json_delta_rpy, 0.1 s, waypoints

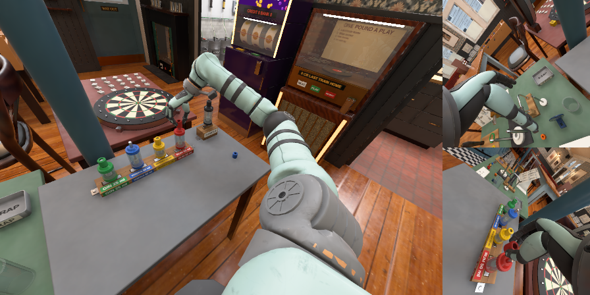R 513 -391 178, -1 0 -100, 51 86 0, 13, tips 13 26 104, 19 51 105, 4 52 105. L 516 205 284, 0 0 -100, -100 0 0, 81, tips 13 10 103, 18 -89 104, 3 -90 105. Base. Head -52 37. Camera 117 -70 517, 40 -63 -67, -78 -61 11

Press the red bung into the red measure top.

{"right": {"position": {"x": 16.9, "y": -12.7, "z": 2.6}, "rotation": {"roll": -0.4, "pitch": -0.2, "yaw": -1.2}, "grip": 0.00, "thumb": {"thumb_x": 2.0, "thumb_y": 19.1, "thumb_z": -7.0}, "index": {"index_x": -1.7, "index_y": -12.0, "index_z": -4.8}, "middle": {"middle_x": 0.5, "middle_y": -5.8, "middle_z": -2.6}}, "left": {"position": {"x": -0.2, "y": 1.1, "z": -0.1}, "rotation": {"roll": -0.2, "pitch": 0.0, "yaw": 0.0}}, "base": {"forward": 0.4, "left": 0.0, "turn_left": 0.0}}
